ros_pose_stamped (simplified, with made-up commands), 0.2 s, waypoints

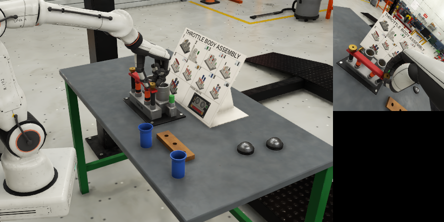R 478 287 165, 2 1 -100, 85 53 3, 17, tips 22 48 175, 33 86 177, 9 86 176, -14 57 89, -30 56 80. Base. Camera 401 -1045 764, 9 87 -48, 99 -10 0
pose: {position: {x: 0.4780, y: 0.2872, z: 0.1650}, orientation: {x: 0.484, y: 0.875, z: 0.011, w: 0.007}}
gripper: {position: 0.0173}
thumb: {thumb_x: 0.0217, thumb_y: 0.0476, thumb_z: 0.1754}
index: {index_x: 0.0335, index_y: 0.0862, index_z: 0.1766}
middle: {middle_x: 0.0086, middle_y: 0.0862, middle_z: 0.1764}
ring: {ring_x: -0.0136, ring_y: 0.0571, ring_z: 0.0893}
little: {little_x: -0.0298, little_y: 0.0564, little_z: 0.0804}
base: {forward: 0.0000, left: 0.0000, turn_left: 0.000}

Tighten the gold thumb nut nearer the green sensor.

pose: {position: {x: 0.4784, y: 0.2879, z: 0.1665}, orientation: {x: 0.547, y: 0.837, z: 0.013, w: 0.011}}
gripper: {position: 0.0022}
thumb: {thumb_x: 0.0260, thumb_y: 0.0852, thumb_z: 0.1599}
index: {index_x: 0.0304, index_y: 0.0702, index_z: 0.1709}
middle: {middle_x: 0.0077, middle_y: 0.0695, middle_z: 0.1689}
ring: {ring_x: -0.0146, ring_y: 0.0571, ring_z: 0.0853}
little: {little_x: -0.0288, little_y: 0.0574, little_z: 0.0774}
